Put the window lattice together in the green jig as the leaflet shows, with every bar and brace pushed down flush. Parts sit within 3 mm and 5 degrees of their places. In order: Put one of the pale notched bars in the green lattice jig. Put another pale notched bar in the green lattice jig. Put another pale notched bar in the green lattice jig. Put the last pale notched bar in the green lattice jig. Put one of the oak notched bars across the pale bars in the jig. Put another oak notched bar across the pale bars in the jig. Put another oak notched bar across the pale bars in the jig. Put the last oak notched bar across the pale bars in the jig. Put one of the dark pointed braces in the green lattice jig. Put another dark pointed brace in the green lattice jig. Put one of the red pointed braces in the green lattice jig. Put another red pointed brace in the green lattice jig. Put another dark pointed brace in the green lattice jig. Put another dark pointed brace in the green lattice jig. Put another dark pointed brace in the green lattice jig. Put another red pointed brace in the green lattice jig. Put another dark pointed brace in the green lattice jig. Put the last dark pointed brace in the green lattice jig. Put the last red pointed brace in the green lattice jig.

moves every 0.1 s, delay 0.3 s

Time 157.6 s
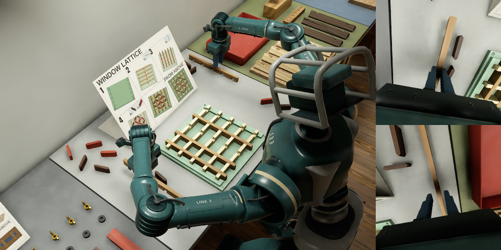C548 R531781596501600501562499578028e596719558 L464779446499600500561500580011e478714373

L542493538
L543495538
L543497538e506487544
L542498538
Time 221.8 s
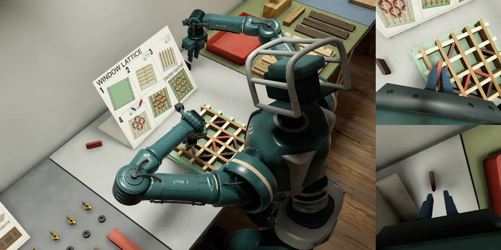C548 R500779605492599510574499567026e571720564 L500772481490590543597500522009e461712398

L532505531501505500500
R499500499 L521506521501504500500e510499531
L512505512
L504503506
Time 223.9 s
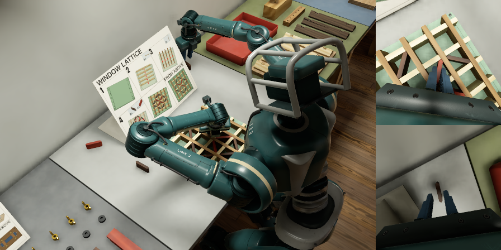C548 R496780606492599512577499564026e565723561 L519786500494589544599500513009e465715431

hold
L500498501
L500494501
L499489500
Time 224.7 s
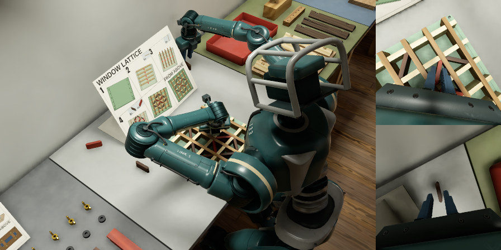C548 R496780606492599511577499564026e565723561 L518782499495590544599499513014e465714429

L459494476492486493500e490503457
L458496475492485494500
L458498475492484495500
L459500475492485495500
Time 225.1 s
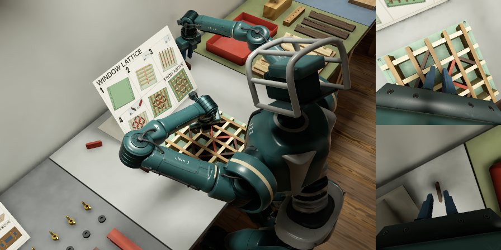C548 R496781606492599511577499564026e565723561 L505776492496593535595493529026e462711414

L459501476492485495500
L459502475492485495500
L459502475491484496500e501503476
L459502475491484497500e502501480
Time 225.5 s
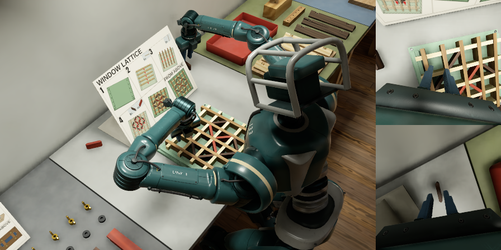C548 R496780606492599512577499564026e565723561 L488775481497597524586490550026e460714399

L458503476491484498500
L459505476492484498500
L461507477492485498500
L466508479493487499500
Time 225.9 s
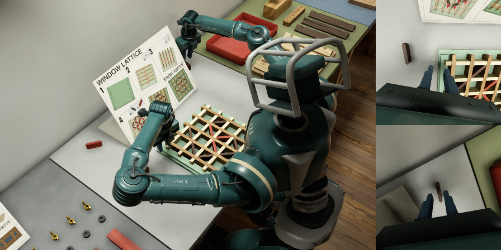C548 R496780606492599512577499564026e565723561 L471776470498599511572493569026e461716390

L475509485495491500500
L485508491497494500500
L493505496498497500500
hold
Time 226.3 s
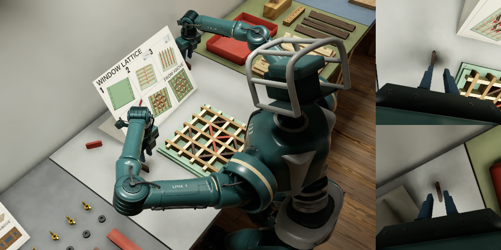C548 R496780606492599512577499564026e565723561 L457780462499600502558499582026e461719386

hold
hold
L500506500
L500513500
L500517500
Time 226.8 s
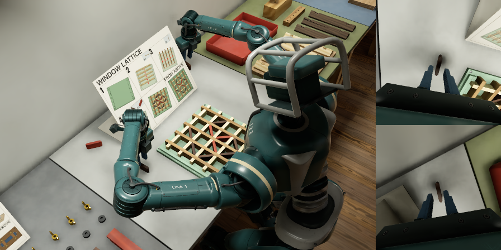C548 R496780606492599512577499564026e565723561 L455781460500600500555500583026e461719386

L500516501
L501512500
L501509500e500500501
L500505500
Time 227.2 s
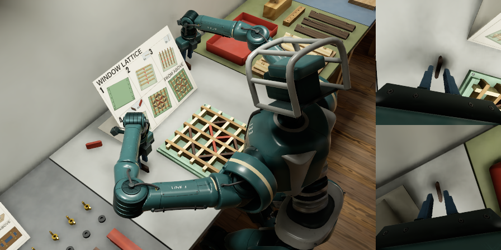C548 R496780606492599512577499564026e565723561 L455786461500600500556501583026e461721387

hold
L500501500
L500501500500500500474
hold
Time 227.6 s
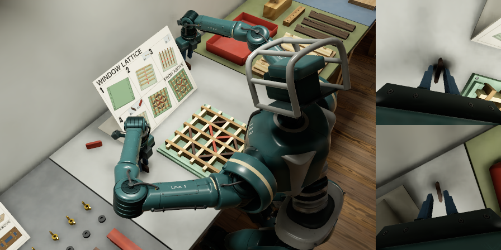C548 R496780606492599511577499564026e565723561 L456789461499600500556501583026e461722387

hold
hold
hold
hold
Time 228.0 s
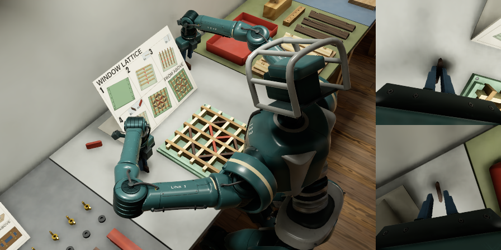C548 R496780606492599512577499564026e565723561 L456790461499600500556501583009e460722387

L500497500
L500492500
L500483500
L501474501
L509471509500496500500
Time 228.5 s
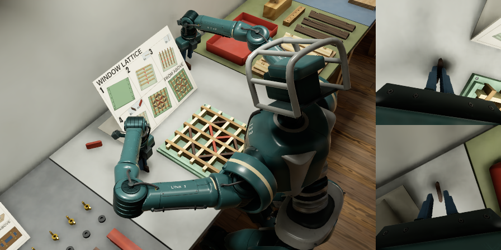C548 R496780606492599512577499564026e565723561 L456788461499600500556501583009e461721387

L525476521500490500500
L536483532500486500500
L541489536500484500500e501482540
L542492536500484500500
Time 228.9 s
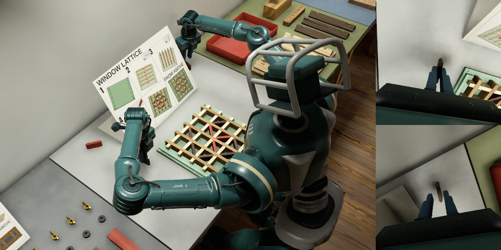C548 R496780606492599512577499564026e565723561 L460778465499600500550500587009e461717390

L542494536500484500500
L542495537500484499500
L542497537500483499500
L542499536501483500500
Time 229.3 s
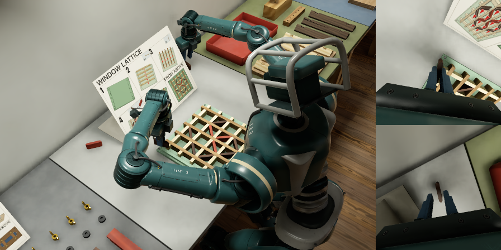C548 R496780606492599512577499564026e565723561 L477774480499600500529500596009e462710407

L542500536501483500500
L540502535500484500500
L538504533500485500500
L530507526501488500500
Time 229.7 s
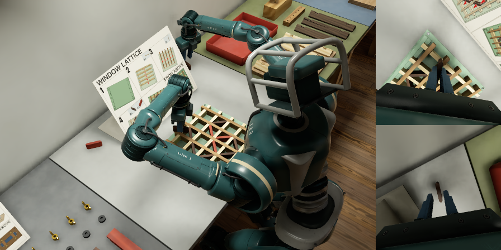C548 R496780606492599512577499564026e565723561 L494773495499600500505500600009e467706427

L520508517501492500500
L509507509
hold
hold
